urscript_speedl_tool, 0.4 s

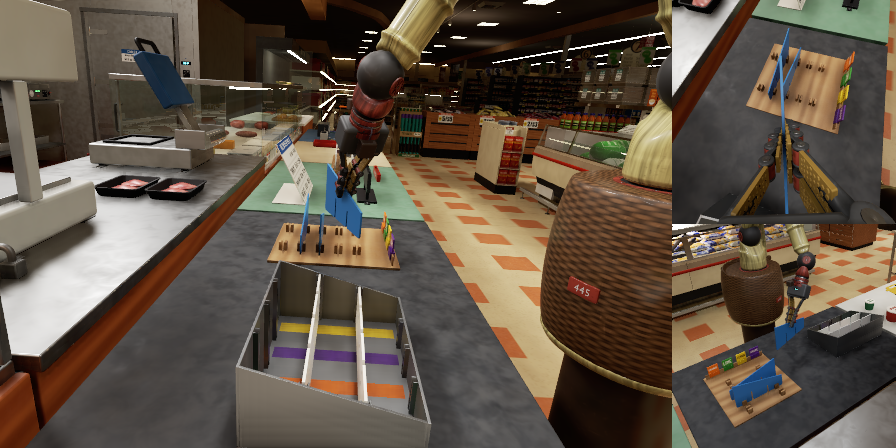R 30 210 934, -17 86 49, 94 0 33, 3. Camera 425, 2 30 95, 100 -6 0

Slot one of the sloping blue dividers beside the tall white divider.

speedl(in_tool([-0.187, -0.088, -0.134, 0.29, -0.01, -0.45]), a=5)
rq_move(255)
